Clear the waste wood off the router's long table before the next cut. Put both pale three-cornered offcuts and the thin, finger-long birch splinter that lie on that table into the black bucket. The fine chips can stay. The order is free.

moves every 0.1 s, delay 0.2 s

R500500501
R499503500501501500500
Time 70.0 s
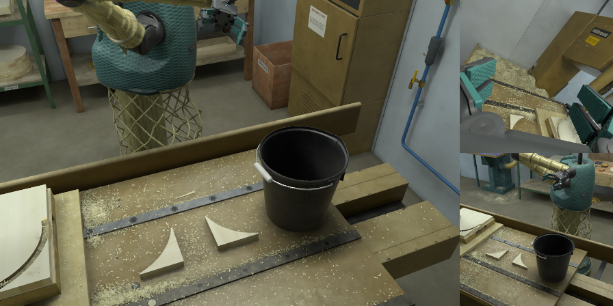C539 R494619538503511401406466493112e384589549

R498509499501503499493
R495519496503506498500
R493530493505509497494e510499499
R490540491506512496500e514490505
R488547491507514495494e518489506
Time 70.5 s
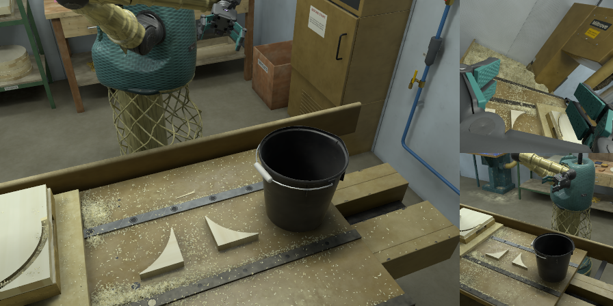C539 R492627536495516401405469500099e387590548

R487550491508515494500e519494502
R487551490508516493494e521493504
R486552489508516493500e524486510
R487551490508516493494e527481515
R487549492507516493500e530481517
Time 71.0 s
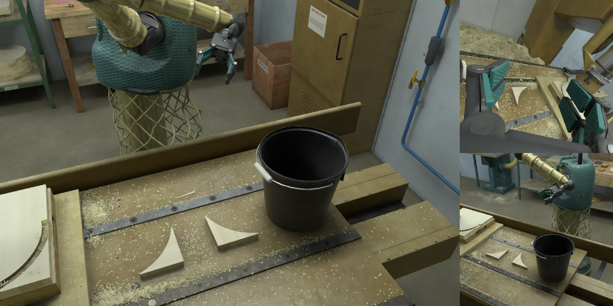C539 R485654530471530409405478523087e398584551

R488550492507516492494e532483518
R487550490506516492500e534485517
R487549490506516492494e528497505
R488548491505516491500e516515487
R487549490505516491494
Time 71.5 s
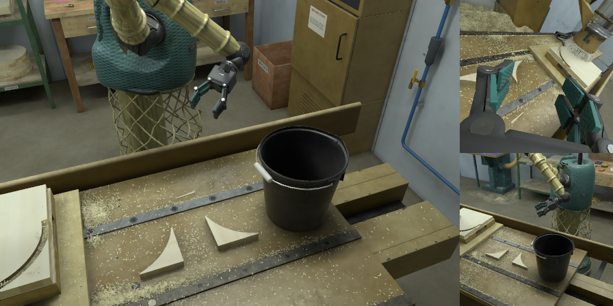C539 R478681525450544425414486549067e415577559

R487550489505515491500
R487549490504515491495
R488549492503516491500
R488548491503516491495
R488549491502515492500e494534476
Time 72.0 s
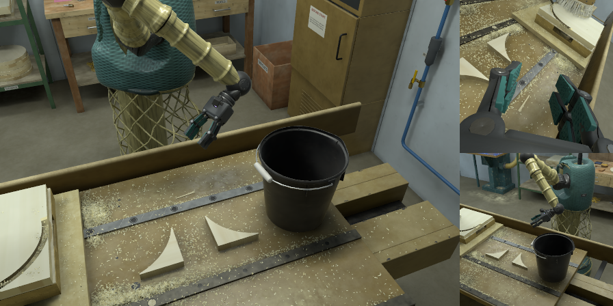C539 R472705519440557444429494570056e418589549

R487549491502514492500
R488547492501512493500
R489545493501509495500
R490541495
R491535495500501499497
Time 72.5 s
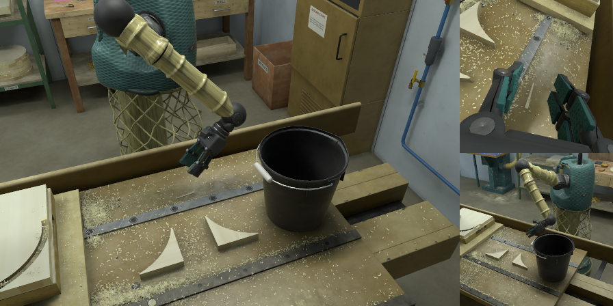C539 R465734514436567463450499587050e417609535

R493526497
R495517499500500499500
R498508500
R499502500
hold
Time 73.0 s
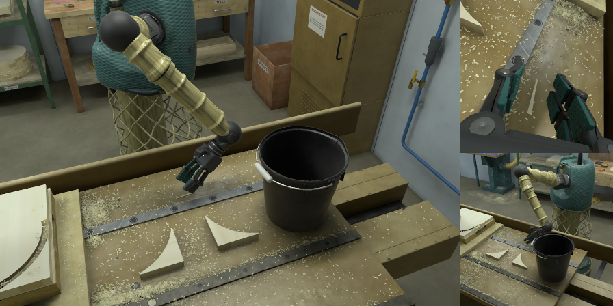C539 R461747512436568464451500587047e420616532

hold
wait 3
R501499502
hold
hold
hold
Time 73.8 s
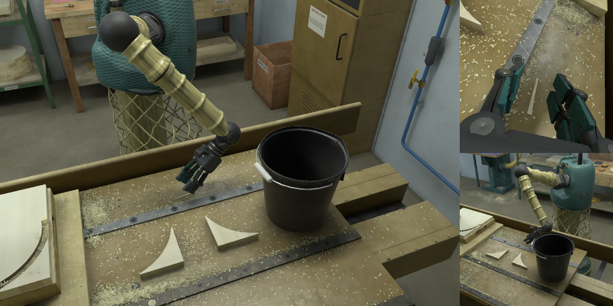C539 R462747512436568464451500587047e420616532

R500499500500500500497
R499501501
R499503501500500500497
R499505502
R499505502500500500497
